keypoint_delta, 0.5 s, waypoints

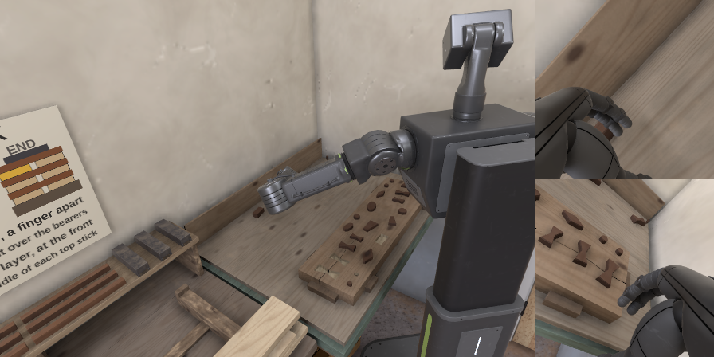R 647 683 1110, -2 100 4, -57 -5 82, 50, tips 13 8 104, 20 70 105, 5 71 106, -9 34 56, -18 33 50. L -40 768 1171, 1 100 1, 67 0 -74, 50, tips 13 -8 105, 20 -71 105, 6 -71 105, -8 -34 55, -18 -33 50. Base. Camera 837, -5 47 88, 99 11 0

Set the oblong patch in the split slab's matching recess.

R500500500500500500500500500t500500500i500500500m500500500r500500500l500500500 L408508518508500518490501482t500500500i500500500m500500500r500500500l500500499
